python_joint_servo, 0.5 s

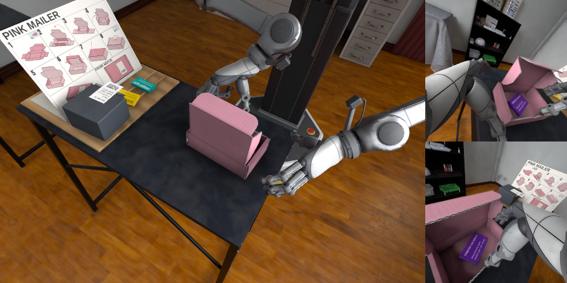R joints 53 22 -83 97 21 -106 156, 618 -37 835, 30 13 -94, 45 -89 2, 95, tips 10 -5 134, 26 107 136, 7 107 136, -11 43 69. L joints 33 47 -69 83 4 3 121, 648 122 816, -3 -85 -53, -100 0 5, 104, tips 6 39 115, 25 -143 112, 6 -143 112, -11 -143 108. Torso joints 781. Base. Camera 1060 160 1308, -57 -28 -78, -52 85 7
right.servo_j([0.932, 0.378, -1.445, 1.697, 0.371, -1.854, 2.719])
right.gripper.move(0.095)
right.move_thumb(0.010, -0.005, 0.134)
right.move_index(0.026, 0.107, 0.136)
right.move_middle(0.007, 0.107, 0.136)
right.move_ring(-0.011, 0.043, 0.069)
left.servo_j([0.584, 0.815, -1.211, 1.448, 0.076, 0.061, 2.120])
left.gripper.move(0.104)
left.move_thumb(0.006, 0.039, 0.115)
left.move_index(0.025, -0.143, 0.112)
left.move_middle(0.006, -0.143, 0.112)
left.move_ring(-0.011, -0.143, 0.108)
torso.move(0.781)
base.move(0.000, 0.000, 0.000)

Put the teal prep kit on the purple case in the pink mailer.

right.servo_j([0.816, 0.680, -1.389, 1.938, 0.393, -1.885, 2.762])
right.move_index(0.026, 0.107, 0.135)
right.move_middle(0.007, 0.107, 0.135)
right.move_ring(-0.011, 0.043, 0.070)
left.servo_j([0.585, 0.814, -1.211, 1.447, 0.077, 0.062, 2.120])
left.move_thumb(0.006, 0.038, 0.116)
left.move_index(0.025, -0.143, 0.111)
left.move_middle(0.006, -0.142, 0.113)
left.move_ring(-0.011, -0.143, 0.109)
